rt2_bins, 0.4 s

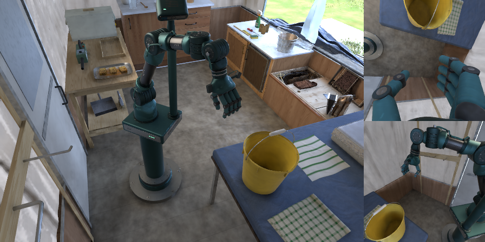R 245 588 1235, 11 28 -95, 47 83 30, 61, tips 0 -42 145, 35 37 147, 12 37 147, -12 37 147, -35 37 147. Camera 1021 771 1862, -67 -33 -67, -44 90 0

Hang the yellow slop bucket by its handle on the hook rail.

0 90 185 102 138 130 122 132 128 128 128 128 128 128 128 128 128 128 128 128 128 128 128
